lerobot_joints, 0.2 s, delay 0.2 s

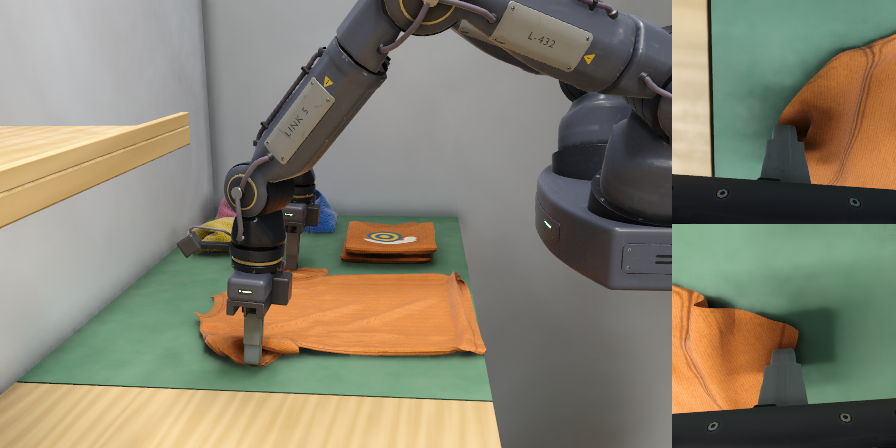R joints -13 73 -23 70 2 35 4, 600 -155 796, 9 0 -100, 0 -100 0, 0. L joints 12 64 5 77 -40 37 22, 578 243 798, 9 0 -100, 1 -100 0, 0. Torso joints 586. Base. Camera 355 1081 1192, 13 -96 -25, -99 -12 -2
{"right_j1.pos": -13.1, "right_j2.pos": 72.8, "right_j3.pos": -22.9, "right_j4.pos": 70.0, "right_j5.pos": 2.3, "right_j6.pos": 35.3, "right_j7.pos": 3.7, "right_grip.pos": 0, "left_j1.pos": 11.6, "left_j2.pos": 64.3, "left_j3.pos": 4.5, "left_j4.pos": 76.6, "left_j5.pos": -40.3, "left_j6.pos": 37.1, "left_j7.pos": 21.6, "left_grip.pos": 0, "t1.pos": 586.5, "forward.pos": 0.0, "left.pos": 0.0, "turn_left.pos": 0.0}

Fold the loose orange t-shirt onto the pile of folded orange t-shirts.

{"right_j1.pos": -12.5, "right_j2.pos": 73.2, "right_j3.pos": -22.8, "right_j4.pos": 69.6, "right_j5.pos": 2.2, "right_j6.pos": 35.3, "right_j7.pos": 3.4, "right_grip.pos": 0, "left_j1.pos": 12.1, "left_j2.pos": 64.8, "left_j3.pos": 4.5, "left_j4.pos": 76.0, "left_j5.pos": -40.3, "left_j6.pos": 37.0, "left_j7.pos": 21.1, "left_grip.pos": 0, "t1.pos": 586.4, "forward.pos": 0.0, "left.pos": 0.1, "turn_left.pos": 0.0}
